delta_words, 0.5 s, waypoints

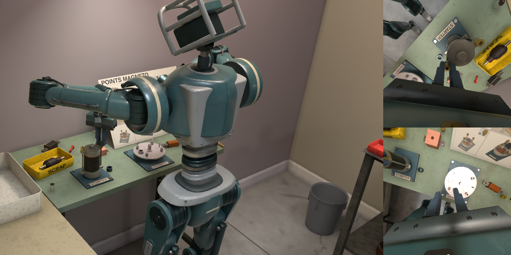R -85 883 1696, -28 96 10, 33 0 94, 30. L -260 921 1592, 0 100 0, -97 0 24, 12. Base. Camera 1891, 5 46 89, 99 -11 0

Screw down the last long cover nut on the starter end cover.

R right 0 L up 2 tipaway 0 open 15 B500500500
